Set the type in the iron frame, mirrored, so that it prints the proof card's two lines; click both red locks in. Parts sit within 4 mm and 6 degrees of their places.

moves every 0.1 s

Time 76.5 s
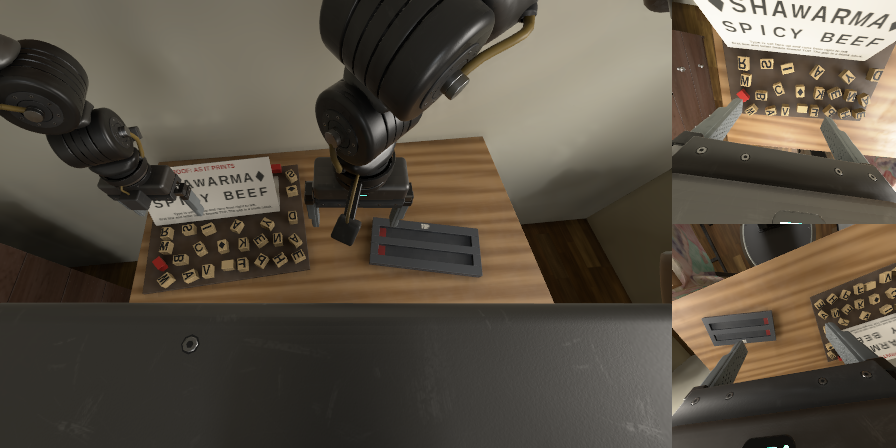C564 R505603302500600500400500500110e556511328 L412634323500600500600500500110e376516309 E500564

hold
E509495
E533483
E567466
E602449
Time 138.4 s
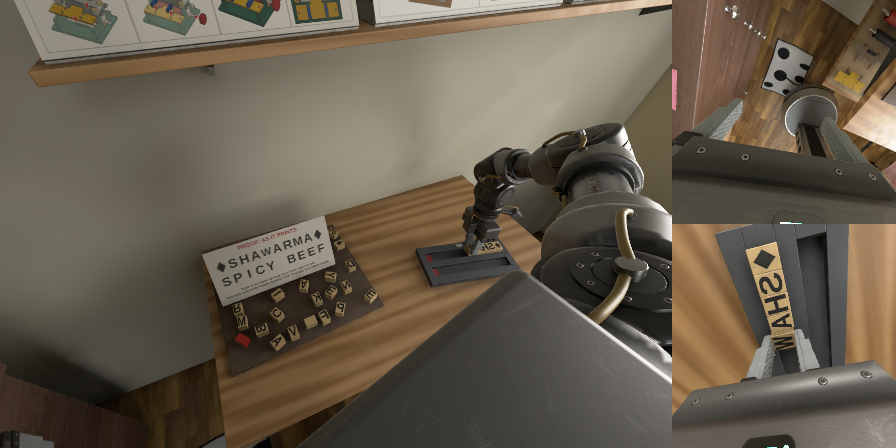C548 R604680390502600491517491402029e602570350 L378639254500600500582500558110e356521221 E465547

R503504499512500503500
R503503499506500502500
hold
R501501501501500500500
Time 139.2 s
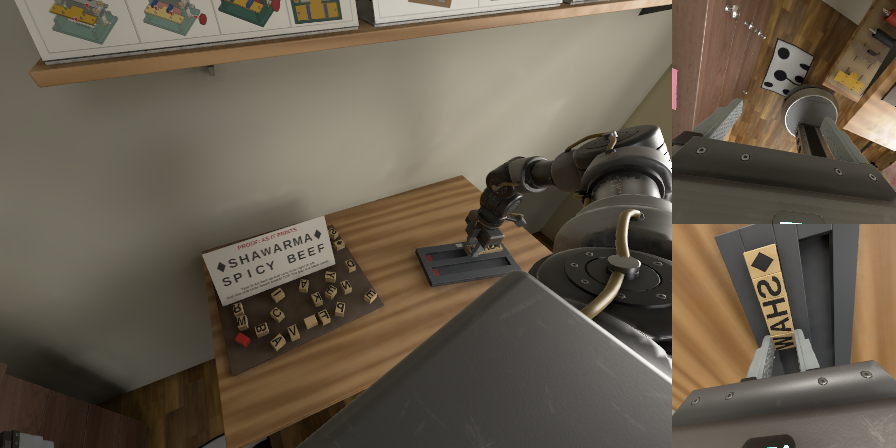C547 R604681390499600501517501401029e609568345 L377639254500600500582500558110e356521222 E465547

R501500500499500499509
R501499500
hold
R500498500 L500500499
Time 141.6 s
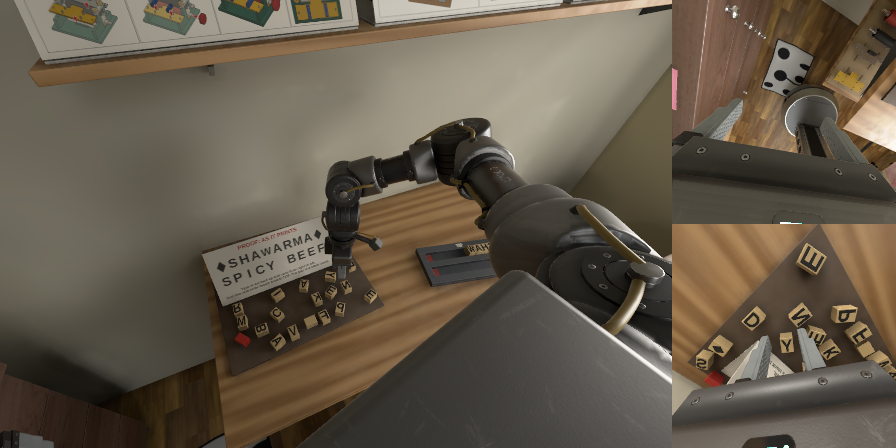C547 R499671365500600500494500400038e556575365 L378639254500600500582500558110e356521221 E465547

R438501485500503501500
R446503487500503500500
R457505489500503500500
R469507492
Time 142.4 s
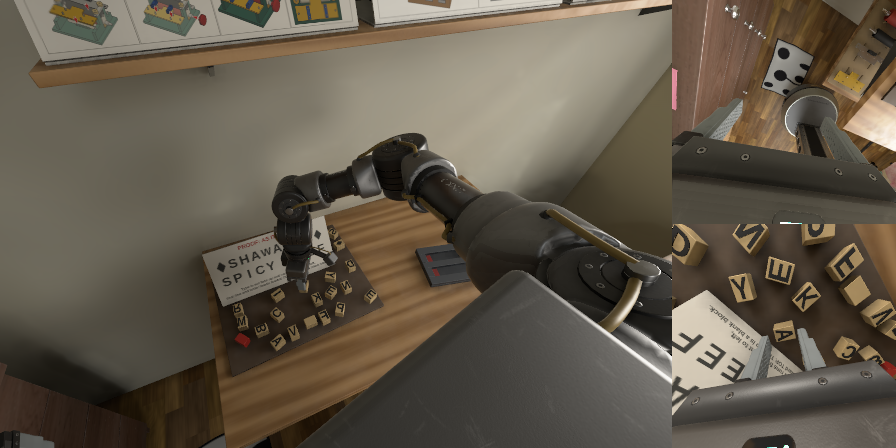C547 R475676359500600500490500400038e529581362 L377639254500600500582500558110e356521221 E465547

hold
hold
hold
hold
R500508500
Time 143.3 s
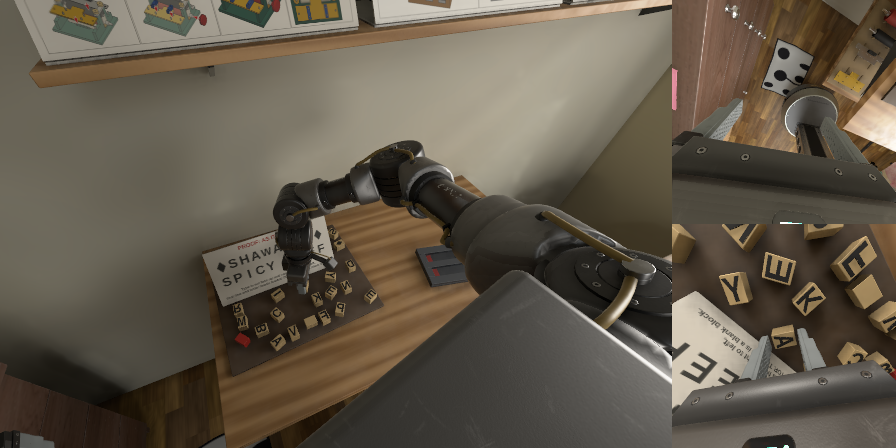C547 R475682359500600500490500400038e529584361 L378639254500600500582500558110e356521221 E465547

R500503500500499500483
R500501499
R500501499
hold
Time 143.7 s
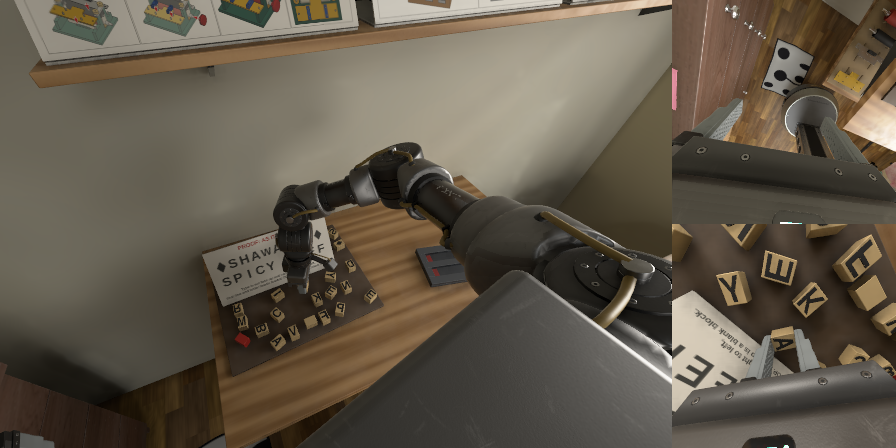C547 R475682359500600500491500400029e528585361 L377639254500600500582500558110e356521222 E465547

R500501500
hold
hold
R500501500500500500490
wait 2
R500494500
R501487500
R504477501500498500500
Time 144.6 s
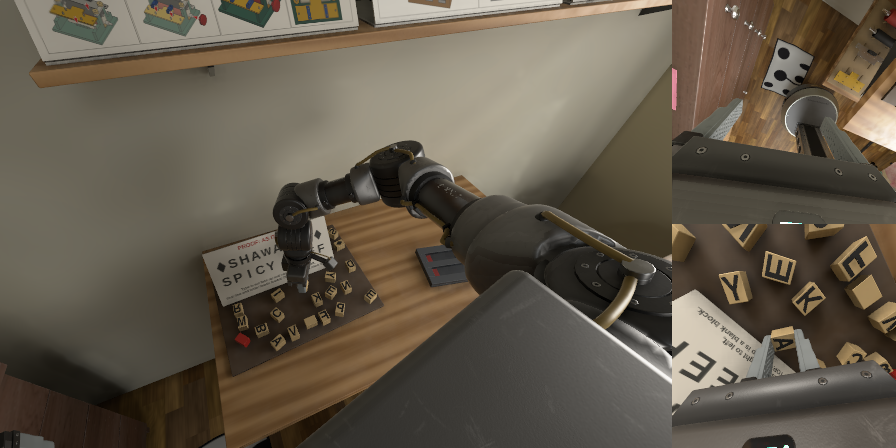C547 R475681359500600500491500400029e529583361 L378639254500600500582500558110e356521221 E465547

R510472502500493500500
R526474507501479500500e527477511
R543481511501465500500e542475512
R558490513501455501500
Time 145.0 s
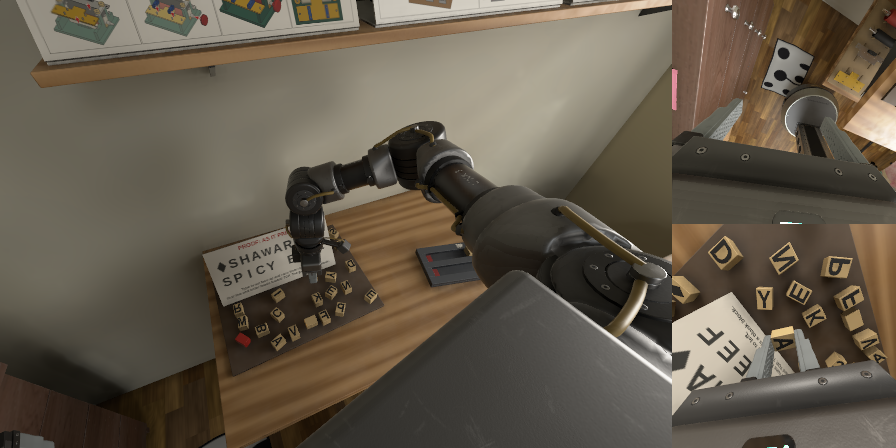C547 R482671361500600501511501401029e539575365 L378639254500600500582500558110e356521222 E465547

R565496515502450501500
R567500515502448501500
R566500515502448501500
R565500515501448502500
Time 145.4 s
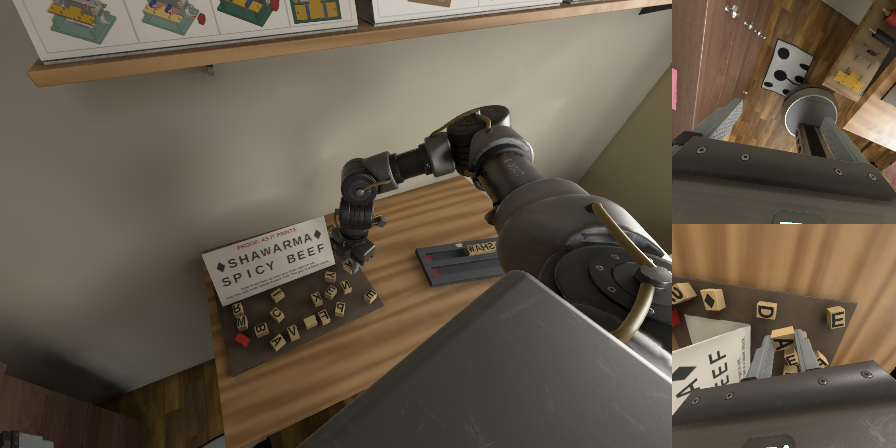C548 R508669367497600502572504431029e565569365 L377639254500600500582500558110e356521221 E465547

R566500516501447502500e563483485
R566500516501447502500
R565499516501447502500
R566500515500446502500
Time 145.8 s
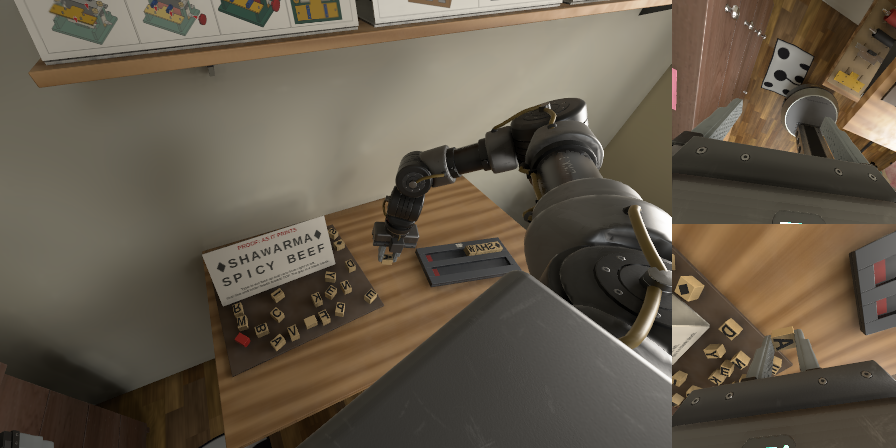C547 R535669373494600500600506498029e589563358 L377639254500600500582500558110e356521221 E465547

R566500516499446502500
R566500516499447502500
R566500516499447502500
R566500515499447501500
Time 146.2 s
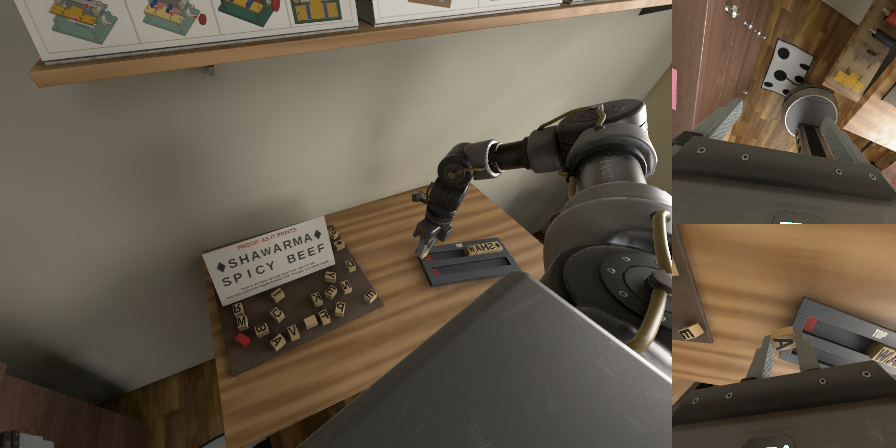C547 R565669380493599492568511573029e602561351 L377639254500600500582500558110e356521221 E465547

R564500515499448501500
R560501514499451500500
R553502512499457500500e500505501
R542505510499465499500
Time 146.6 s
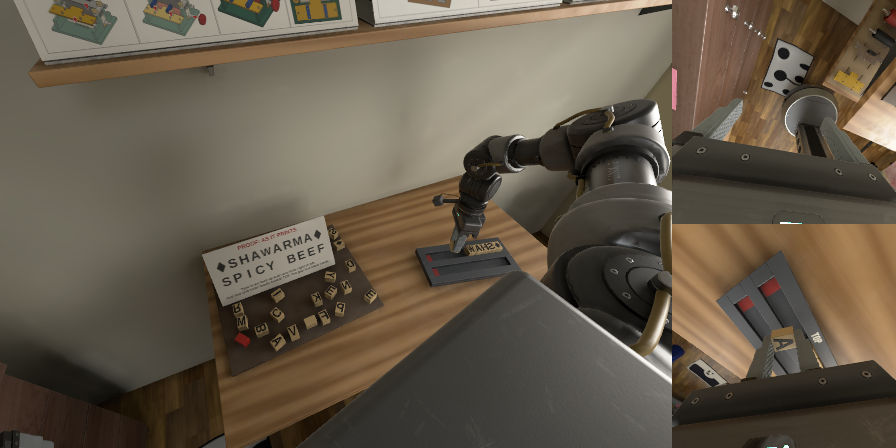C547 R587670385498599488514512598029e604561350 L377639254500600500582500558110e356521221 E465547

R530508507499475499500
R515510504499486499500
R505509501
R500506500
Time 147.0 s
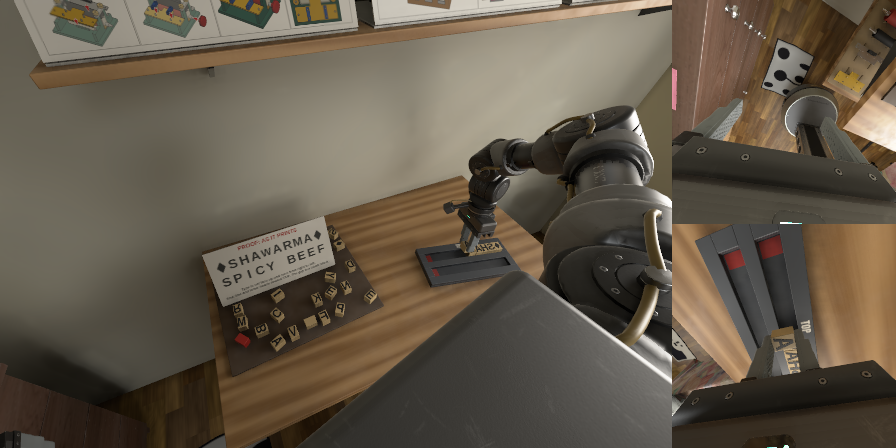C548 R598674388503599486484515598029e602564351 L377640254500600500582500558110e356521221 E465547

R500502500501500500500
hold
hold
hold
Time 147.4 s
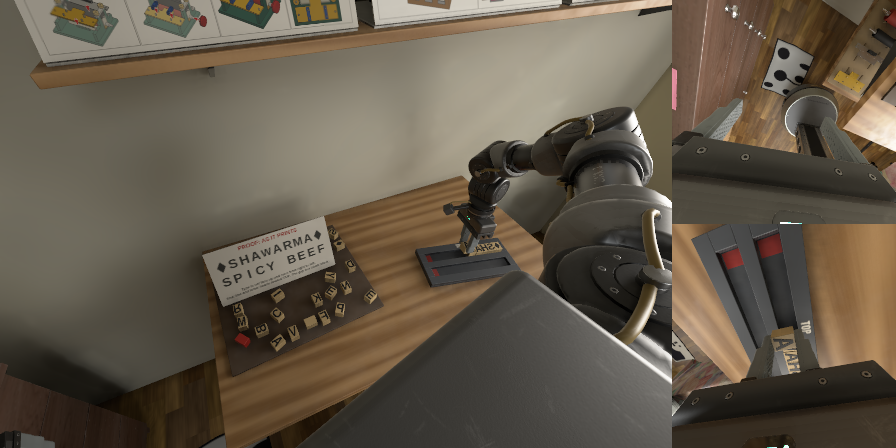C547 R598674388503599487484514598029e602564351 L377639254500600500582500558110e356521222 E465547

hold
R500507500
R500514500
R500514503
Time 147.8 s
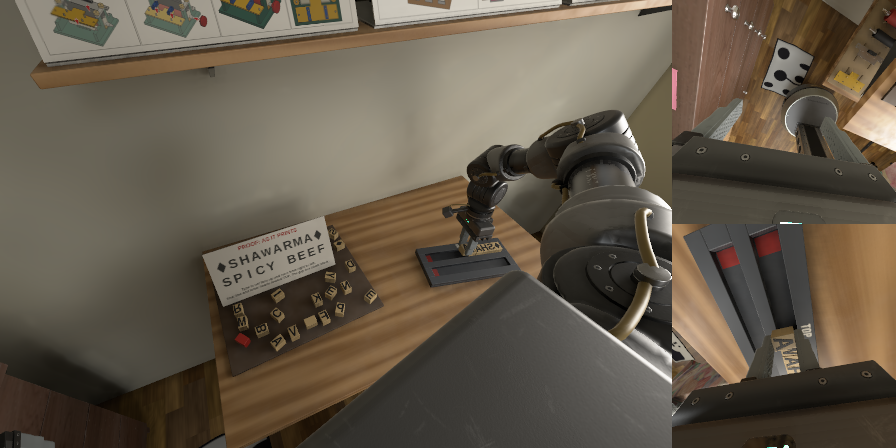C547 R598678388503599486484514598029e601566352 L377639254500600500582500558110e356521222 E465547

R499509506501500501500
R501507503506500501500
R503507499512500502500
R503505499512500502500
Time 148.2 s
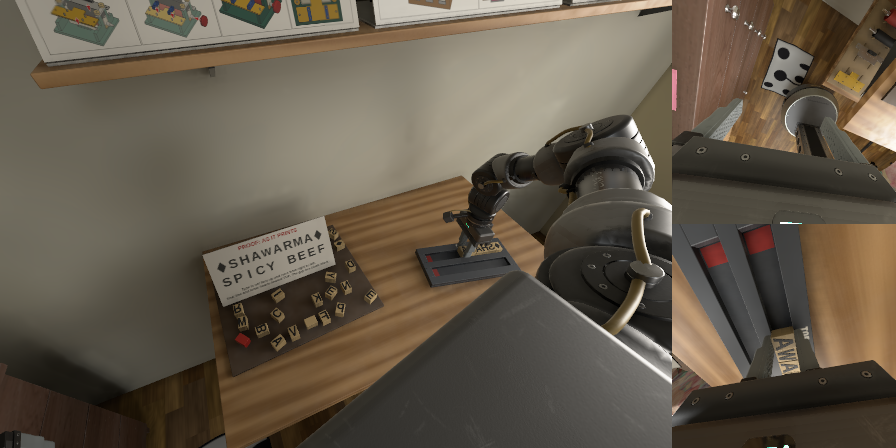C547 R599681389501600497484503599029e604566350 L378640254500600500582500558110e356521222 E465547

R503502499506500502500
R502501500502500501500
hold
hold
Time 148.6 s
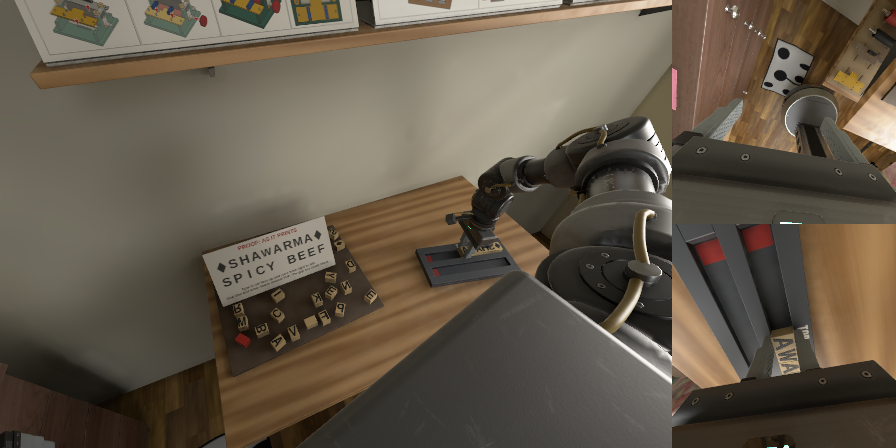C548 R599681389500600500484500599029e607566347 L378640254500600500582500558110e356521221 E465547

hold
hold
hold
R501500500500500500510
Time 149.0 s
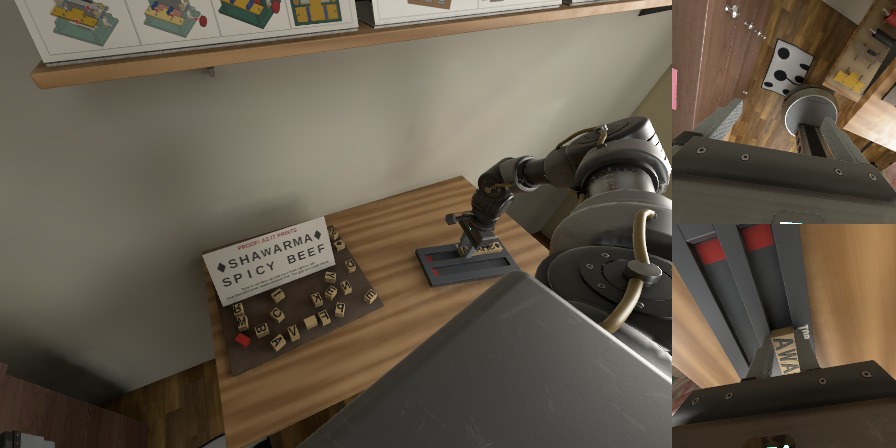C547 R599681389500600500483500599029e607566347 L377639254500600500582500558110e356521222 E465547

R501499500500500499509
R500499500
R500498500
R500494500
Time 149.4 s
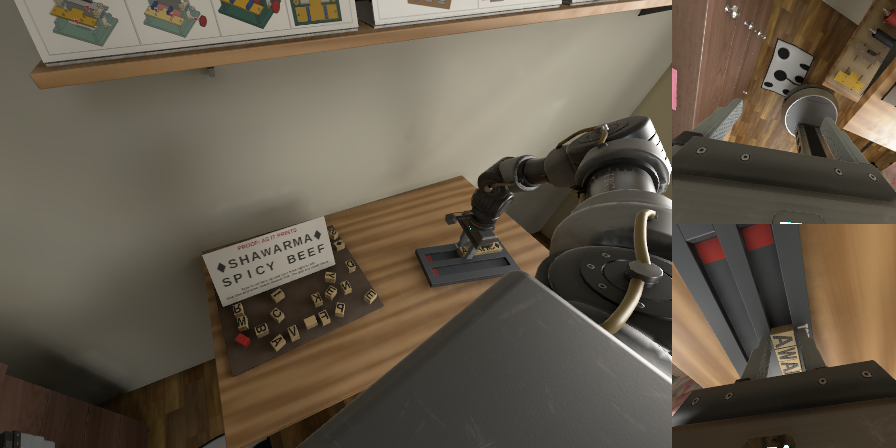C547 R599681389500600500483500599038e607566347 L377639254500600500582500558110e356521222 E465547

R499488499
R492482497500502500500
R482479494500505500492
R465483488500509500500
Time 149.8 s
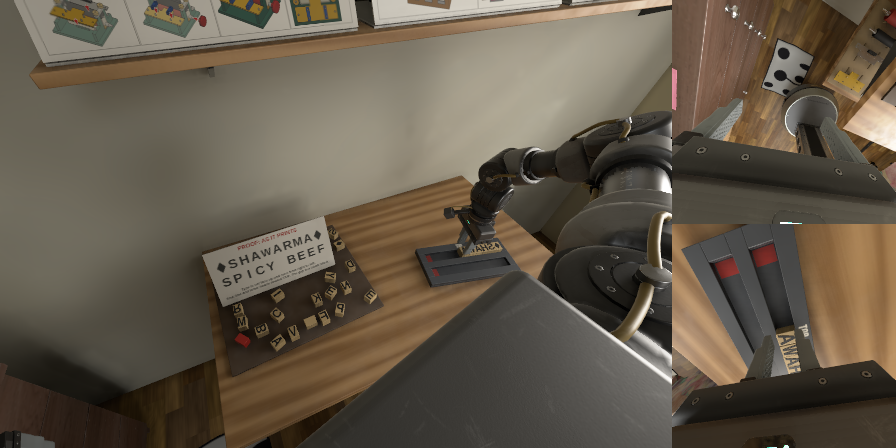C547 R596675388500600500486500599030e610562345 L377639254500600500582500558110e356521222 E465547

R451489482500512500500
R440495479500515500500
R436498478499516500500
R436500478499516501500e475505519
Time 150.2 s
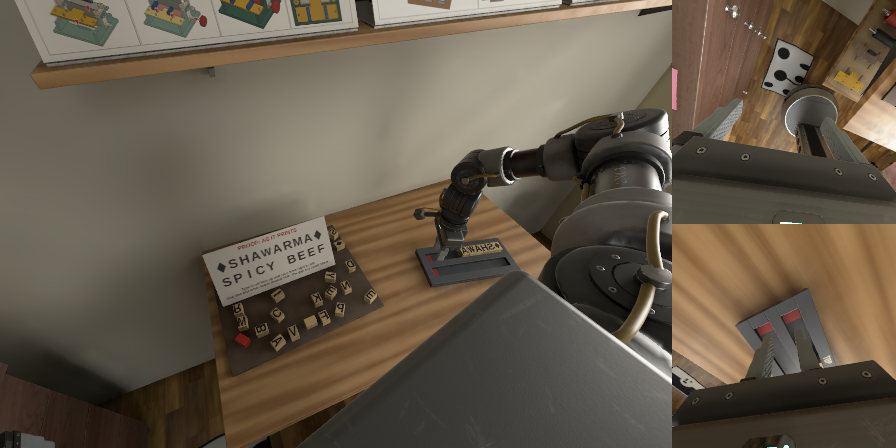C547 R570672379501600500509500600030e607562348 L377639254500600500582500558110e356521222 E465547

R435500477500516501500e472504520
R437500477500516500500e465507522
R437500477499516500500e459508523
R436500477499517500500
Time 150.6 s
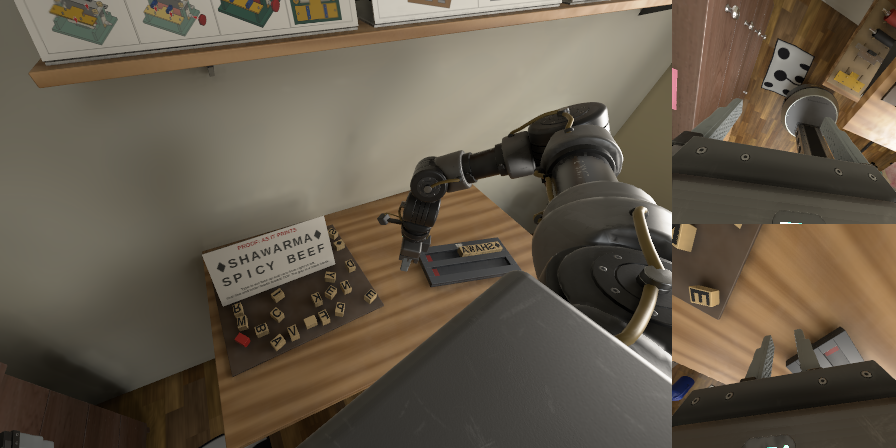C547 R544671370500600500531500595030e593564356 L377639254500600500582500558110e356521222 E465547

R436500478500517500500
R435500477500517500500
R436500477500516500500
R436500477500516500500e440508514
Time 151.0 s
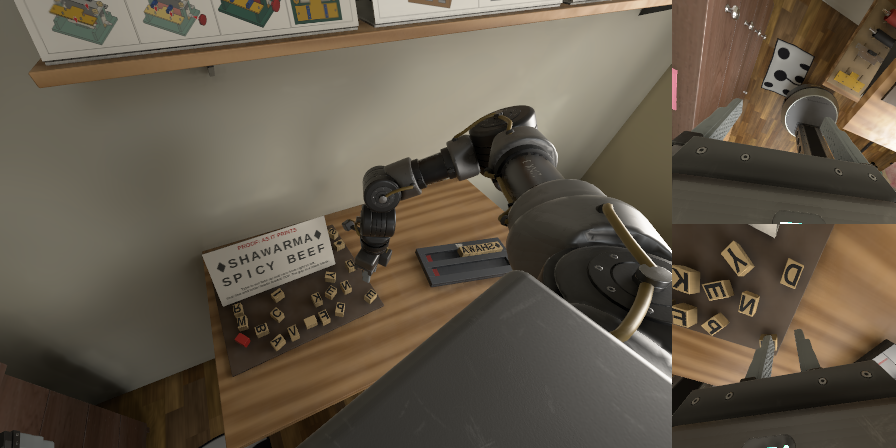C547 R521671361500600500550500587030e572569364 L377639254500600500582500558110e356521221 E465547

R436500477500516500500
R436499477500517500500
R436499477500517500500
R437500477500516501500
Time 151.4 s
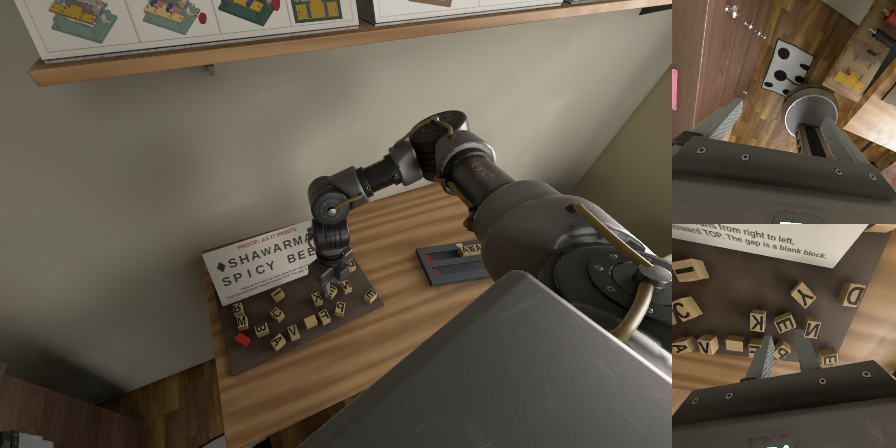C547 R492671351501600500571499571030e546572366 L378639254500600500582500558110e356521221 E465547

R436500477500516501500
R436500477500516500500
R436499478500516500500
R436500477500516500500e438504478
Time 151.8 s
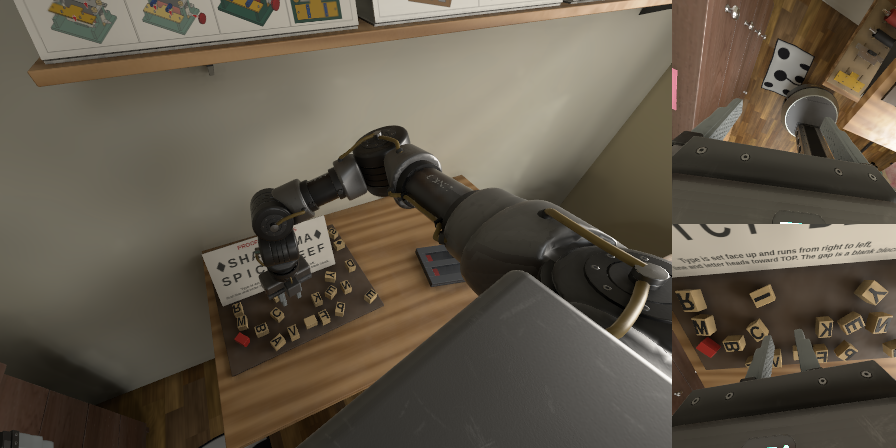C547 R466671342500600500585500553030e521577361 L378639254500600500582500558110e356521221 E465547

R438500478500516500500
R442501479500515500500
R449502481500513500500
R460505485500510501500
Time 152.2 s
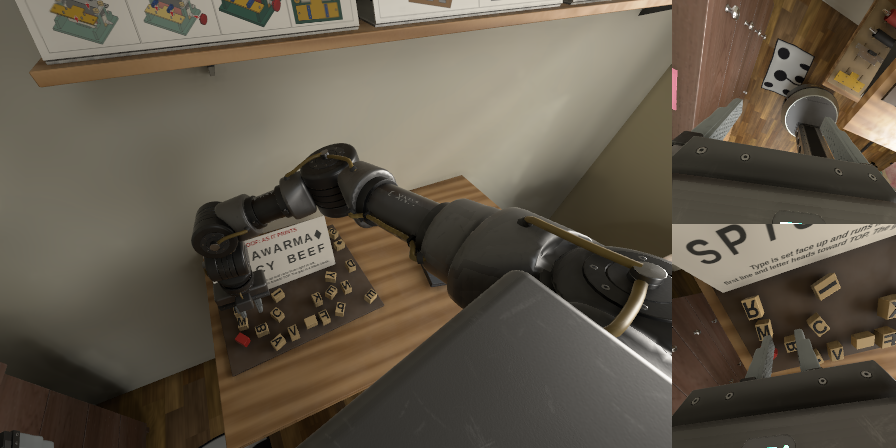C547 R443672334501600499594500535030e498579350 L378639254500600500582500558110e356521222 E465547

R471507490501507501500
R485510495501504501500
R494509499
R500507501
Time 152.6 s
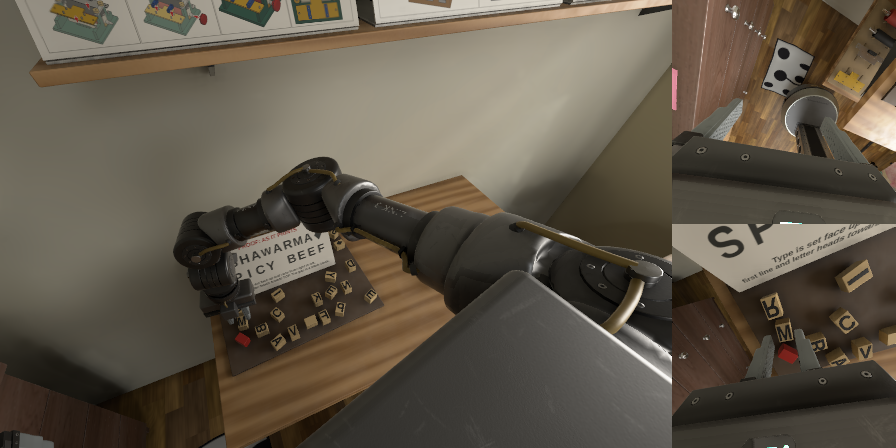C547 R437676332500600500595500530030e491581343 L378639254500600500582500558110e356521222 E465547

R501503500500500500500
hold
R500499500
hold
